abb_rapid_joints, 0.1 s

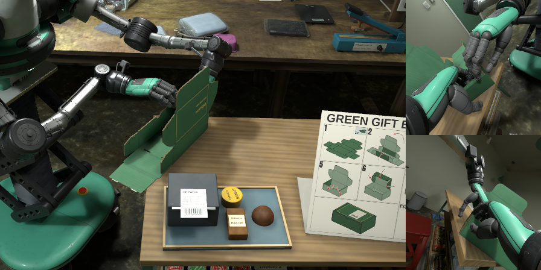R joints 56 10 -85 105 -33 -82 84, 497 131 867, 69 12 -72, 71 9 70, 20, tips 14 49 121, 23 89 125, 4 80 126, -12 80 122, -28 82 109. L joints 64 22 -32 64 80 -101 -78, 567 138 856, -1 -3 -100, 25 97 -4, 50, tips 15 -14 124, 21 -79 125, 4 -79 125, -12 -79 122, -28 -81 110. Torso joints 204. Base. Camera 976 -828 1639, -27 72 -64, 92 39 6
T_ROB_R: MoveAbsJ [56.2,10.4,-85.5,104.6,-32.7,-82.4,83.9], vmax, fine, tool0;
T_ROB_R: g_MoveTo 19.7;
T_ROB_R: Set_thumb [14.4,49.4,120.5];
T_ROB_R: Set_index [23.4,88.6,124.9];
T_ROB_R: Set_middle [3.9,79.7,125.7];
T_ROB_R: Set_ring [-12.2,80.0,122.0];
T_ROB_R: Set_little [-27.7,82.0,108.9];
T_ROB_L: MoveAbsJ [64.2,21.9,-31.9,63.6,79.6,-101.2,-78.0], vmax, fine, tool0;
T_ROB_L: g_MoveTo 49.9;
T_ROB_L: Set_thumb [15.3,-14.2,124.3];
T_ROB_L: Set_index [20.8,-79.2,125.4];
T_ROB_L: Set_middle [4.1,-78.9,124.8];
T_ROB_L: Set_ring [-12.4,-79.5,121.6];
T_ROB_L: Set_little [-27.6,-81.4,109.6];
Set_torso [204.3];
Set_base [0.0,0.0,0.0];

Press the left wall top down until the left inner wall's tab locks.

T_ROB_R: MoveAbsJ [55.8,10.4,-85.0,102.9,-30.2,-82.2,83.4], vmax, fine, tool0;
T_ROB_R: g_MoveTo 4.4;
T_ROB_R: Set_thumb [14.5,49.5,120.1];
T_ROB_R: Set_index [20.2,60.6,122.4];
T_ROB_R: Set_middle [3.9,79.6,125.7];
T_ROB_R: Set_ring [-12.2,80.2,122.0];
T_ROB_R: Set_little [-28.0,81.4,108.8];
T_ROB_L: MoveAbsJ [64.1,21.5,-32.2,62.4,79.3,-100.5,-79.0], vmax, fine, tool0;
T_ROB_L: g_MoveTo 49.7;
T_ROB_L: Set_thumb [15.3,-14.3,124.3];
T_ROB_L: Set_index [20.8,-79.4,125.5];
T_ROB_L: Set_middle [4.1,-79.0,124.6];
T_ROB_L: Set_ring [-12.5,-79.7,121.6];
T_ROB_L: Set_little [-27.6,-81.6,109.6];
Set_torso [203.4];
Set_base [0.1,-0.1,0.0];
